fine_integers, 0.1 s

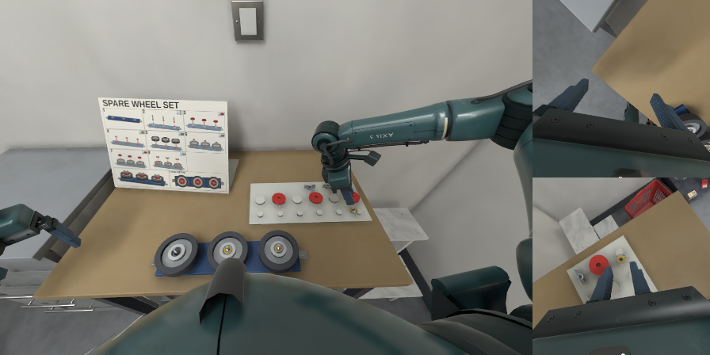R 398 -315 75, -25 -46 -86, -89 46 1, 31. L 337 430 105, -1 0 -100, 39 -92 0, 109. Base. Head -10 45. Camera 110 -14 483, 70 -12 -70, -17 -99 0
39751,-31453,7464,13766,-22604,3721,3061,33656,43038,10500,-30765,-6286,135,10947,0,0,0,-1716,7806

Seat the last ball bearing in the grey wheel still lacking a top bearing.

39840,-31451,6324,13684,-22654,3833,3061,33653,43052,10493,-30764,-6283,142,10947,-15,1,-1,-1713,7806
